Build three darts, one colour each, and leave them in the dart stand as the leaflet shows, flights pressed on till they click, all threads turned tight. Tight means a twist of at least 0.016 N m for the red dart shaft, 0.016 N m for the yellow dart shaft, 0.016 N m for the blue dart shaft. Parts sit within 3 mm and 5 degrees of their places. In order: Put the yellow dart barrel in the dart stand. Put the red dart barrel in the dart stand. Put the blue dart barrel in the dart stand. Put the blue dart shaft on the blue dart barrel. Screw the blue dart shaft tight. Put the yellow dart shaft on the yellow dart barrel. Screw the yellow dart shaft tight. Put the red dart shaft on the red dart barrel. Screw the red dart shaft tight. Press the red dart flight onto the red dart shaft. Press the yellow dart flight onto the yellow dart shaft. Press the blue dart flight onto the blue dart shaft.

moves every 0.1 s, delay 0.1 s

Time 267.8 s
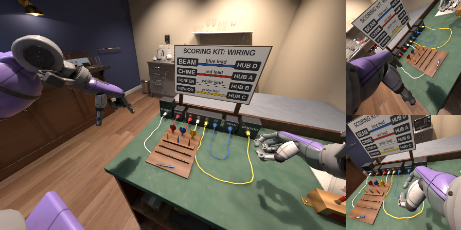C533 R558569312431567527542508590005t518532606i518562607m507544574r490540566e608566209 L452553334499600500426500433070t515512623i515398625m506457574r490460566e383540278 E530533

R427503521495488492500e479492564
R432502516496489490500e477486558
R434502511497489488500e475482555
R442503506498490487500e474480548
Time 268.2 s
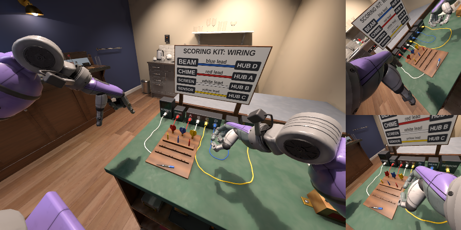C533 R528571320437577509527511596005t518532606i518562607m507544574r490540566e600563236 L452553334499600500426500433070t515512623i515398625m506457574r490460566e383540278 E530533

R448503503499492486500e474479542
R454504501501493486500e473478537
R462504499501494486500e475479530
R468504498502495487500e477480525
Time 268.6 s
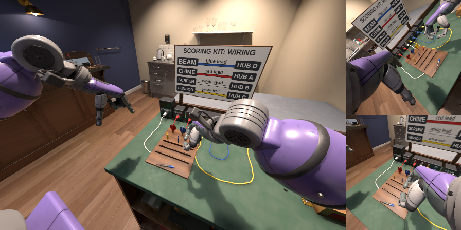C533 R508573320453588502517507598005t518532606i518562607m507544574r490540566e589554255 L452553334499600500426500433070t515512623i515398625m506457574r490460566e383540278 E530533

R474504498502496489500e479482520
R480504498502497490500e481485516
R485503498502498492500e485488512
R489502498502498494500e489491508
